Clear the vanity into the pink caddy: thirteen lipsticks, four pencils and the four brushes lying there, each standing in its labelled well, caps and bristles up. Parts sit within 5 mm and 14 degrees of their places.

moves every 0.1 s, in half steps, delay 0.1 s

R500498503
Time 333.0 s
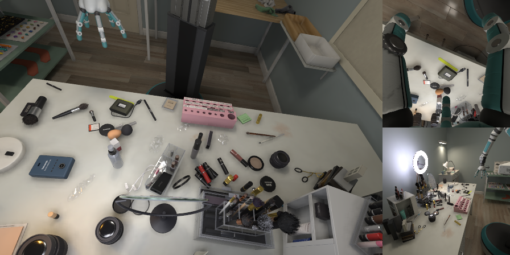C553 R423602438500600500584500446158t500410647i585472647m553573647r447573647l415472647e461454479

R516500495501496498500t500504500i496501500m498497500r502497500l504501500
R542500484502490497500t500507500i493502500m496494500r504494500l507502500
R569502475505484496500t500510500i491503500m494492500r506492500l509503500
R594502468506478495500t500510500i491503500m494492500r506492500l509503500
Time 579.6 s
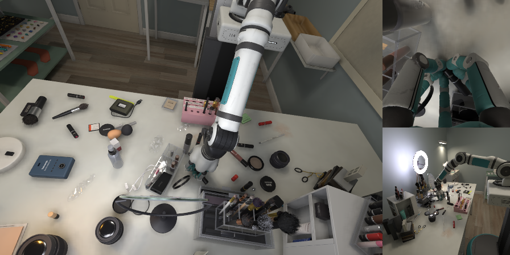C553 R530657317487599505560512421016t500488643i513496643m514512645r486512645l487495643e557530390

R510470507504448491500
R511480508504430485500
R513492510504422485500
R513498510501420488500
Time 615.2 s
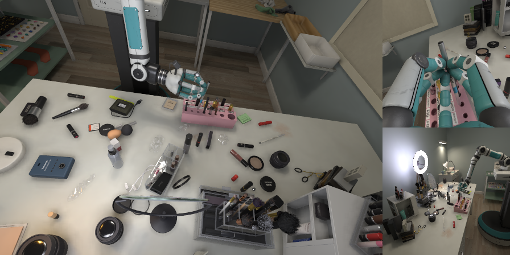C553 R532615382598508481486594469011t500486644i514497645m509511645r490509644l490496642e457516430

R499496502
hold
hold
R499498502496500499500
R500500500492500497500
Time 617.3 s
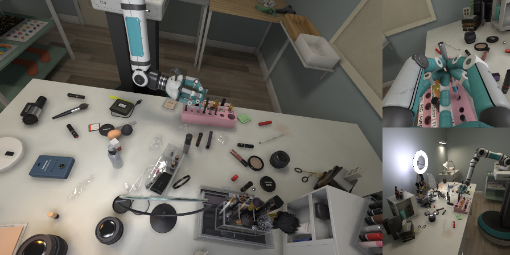C553 R532624382597511481483593467011t500486644i514497645m509510645r490509644l490496642e458521428

R490522503505500516500
R494526505504500515500
R498524503502500511500
R499514502501500506500
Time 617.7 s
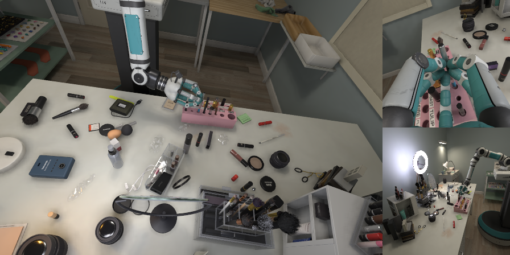C553 R530629382595523481472591469009t500486644i514497645m507509644r492509644l491496642e457520429

hold
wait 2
Rt500502499i494501496m499500500r502498498l500501500
Rt500498501i499499499m503505502r499503501l495500502
Rt500493502i506497501m507510504r495508503l489498504
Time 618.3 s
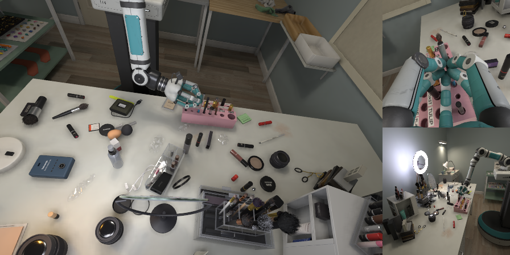C553 R530631382595524481471591469007t500486644i514496645m506507642r492509644l491496642e458520428

Rt500491502i508497501m507511504r494509503l488497504
Ri508497502
Ri504499501
hold
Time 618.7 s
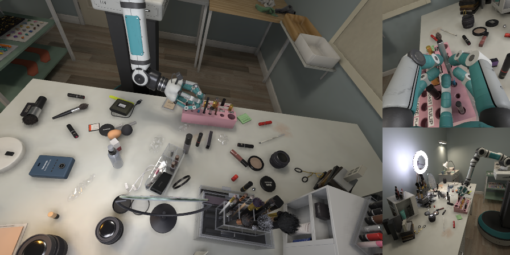C553 R530631382595524481471591469028t500477646i521493646m512518646r487517646l480493646e458520428

hold
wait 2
R478490506
R457480510
R446466515
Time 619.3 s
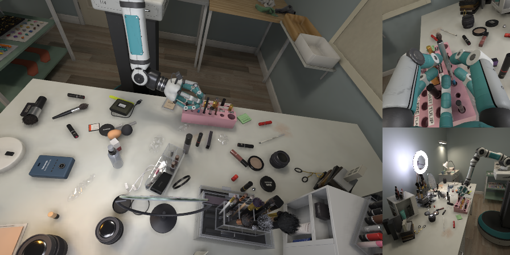C553 R528630383595524481471591469030t500476647i522493647m513519647r486519647l478493646e456519428

R440458517497498500500t500498500i502499500m501501500r499502500l498499500
R424458518484488508500t500495500i505498500m504504500r497505500l495498500
R410462513468474519500t500492500i508497500m505507500r495507500l492497500
R396474502450462530500
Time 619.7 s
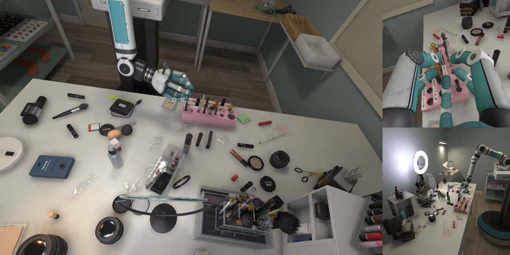C553 R515623386595526483469588464034t500474646i524492647m514520647r485520647l476492646e447510430

R386492492438452536500l496499500
R379506484437448540500
R376516479440448543500
R377522480446448542500
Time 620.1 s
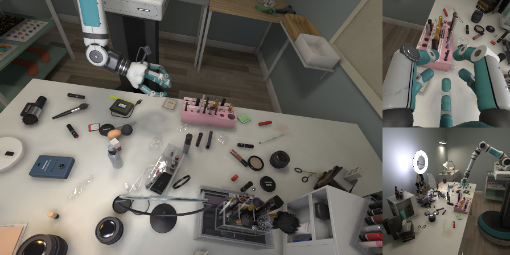C553 R490621385589546498470555422047t500468647i530490647m518526647r481526647l470490646e432502433

R378528483452450541500
R379534484459450542500
R379538484465450544500
R380540483469450544500
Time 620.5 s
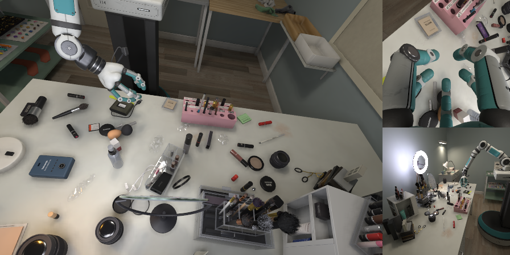C553 R463628381570571507494516401048t500468647i530490647m518526647r481526647l470490646e424500435

R384542481472450544500
R385544476474448545500
R387544470476446545500
R389538461478446543500
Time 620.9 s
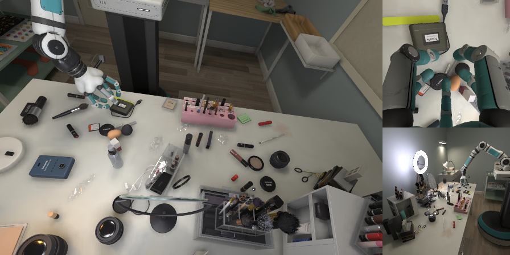C553 R436638377540591510530498405048t500468647i531490647m518526647r481526647l470490646e420502434

R388532456476448542500
R392522457480454537500
R400514463484462531500
R418510479491476518500
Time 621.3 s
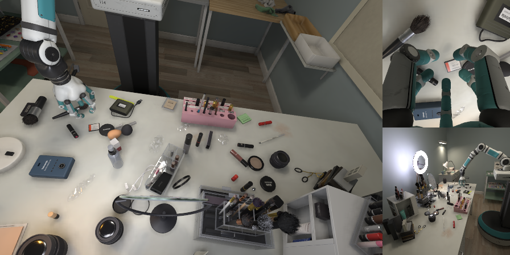C553 R411645368509600504565498424048t500468647i531490647m518526647r481526647l470490646e417506432

R441506495497490508500
R467502500
hold
hold
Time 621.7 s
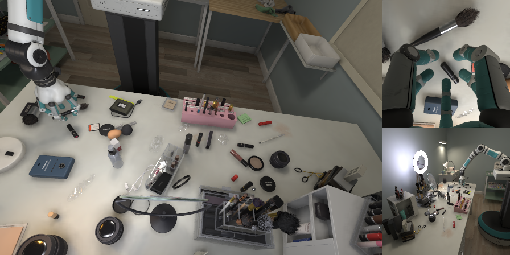C553 R398647365500600501573500431048t500468647i531490647m518526647r481526647l470490646e412508431

hold
hold
hold
R499500502
hold
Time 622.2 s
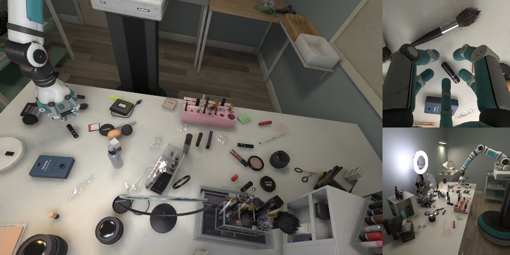C553 R398647365500600501573501431048t500468647i531490647m518526647r481526647l470490646e412508431

hold
hold
R494512485497504500500
R489528472497508500500
R491540476
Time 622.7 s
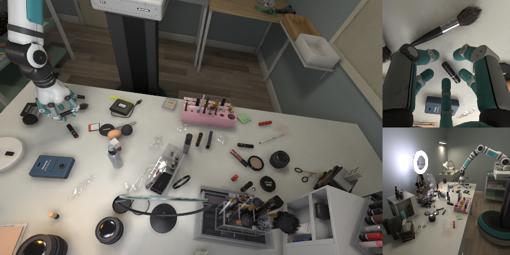C553 R397648363500600500572500431048t500468647i531490647m518526647r481526647l470490646e412510430

R494546488500504500500
R497546498
R499538502
R499520502
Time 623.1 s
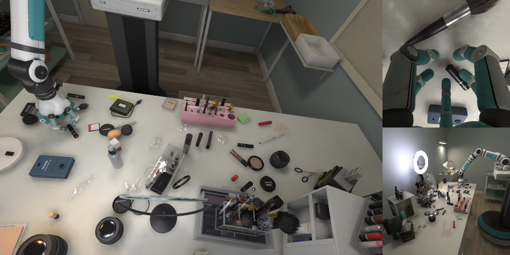C553 R396659360500600500569500428048t500468647i531490647m518526647r481526647l470490646e411520426

hold
Rt500503500i497501500m498497500r502497500l503501500
Rt500507500i493503500m496494500r504494500l506502500
Rt500510500i490504500m494492500r506492500l509503500
